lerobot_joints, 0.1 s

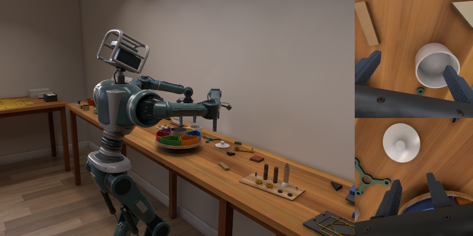R joints 86 25 -81 72 -96 95 87, 557 -141 982, 1 -1 -100, -65 -76 0, 42. L joints 97 21 -111 61 105 -79 -53, 587 161 949, 0 0 -100, 100 0 0, 104. Torso joints 405. Base. Camera -725 -1538 1530, 57 79 -25, 81 -58 0
{"right_j1.pos": 85.8, "right_j2.pos": 25.4, "right_j3.pos": -81.5, "right_j4.pos": 72.5, "right_j5.pos": -96.3, "right_j6.pos": 95.2, "right_j7.pos": 86.7, "right_grip.pos": 38, "left_j1.pos": 97.4, "left_j2.pos": 20.8, "left_j3.pos": -110.5, "left_j4.pos": 60.8, "left_j5.pos": 105.1, "left_j6.pos": -78.5, "left_j7.pos": -52.9, "left_grip.pos": 94, "t1.pos": 405.5, "forward.pos": 0.0, "left.pos": 0.0, "turn_left.pos": 0.0}

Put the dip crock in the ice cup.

{"right_j1.pos": 85.8, "right_j2.pos": 25.6, "right_j3.pos": -81.4, "right_j4.pos": 72.6, "right_j5.pos": -96.1, "right_j6.pos": 95.3, "right_j7.pos": 86.7, "right_grip.pos": 38, "left_j1.pos": 97.6, "left_j2.pos": 21.0, "left_j3.pos": -110.5, "left_j4.pos": 61.2, "left_j5.pos": 105.1, "left_j6.pos": -78.5, "left_j7.pos": -52.7, "left_grip.pos": 94, "t1.pos": 405.4, "forward.pos": 29.1, "left.pos": -13.6, "turn_left.pos": 0.0}
